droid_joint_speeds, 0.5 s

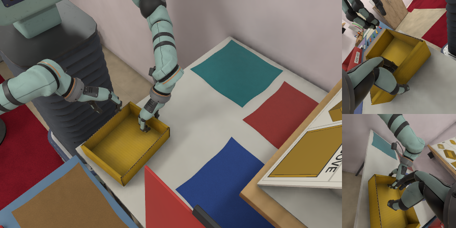R joints 32 33 -39 115 -162 77 169, 435 -38 129, 8 10 -99, 64 75 13, 40, tips 13 13 104, 18 65 105, 3 66 105. L joints 49 21 -44 64 93 -82 -32, 507 60 26, 0 13 -99, -2 99 13, 30, tips 12 -18 105, 17 -60 105, 3 -60 105. Torso joints 313. Base. Camera 917 -245 780, -42 41 -81, 71 71 -1

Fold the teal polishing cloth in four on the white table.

[0.00, 0.00, 0.00, 0.00, 0.00, 0.00, 0.00, 0.50, 0.000, 0.000, 0.000, 0.000, 0.000, 0.000, 0.000, 0.000, 0.000, -0.02, 0.09, 0.07, 0.16, 0.10, -0.03, 0.08, 0.61, 0.002, 0.002, 0.000, 0.000, 0.000, 0.000, 0.000, -0.003, 0.002, 0.000, 0.000, 0.000, 0.000]
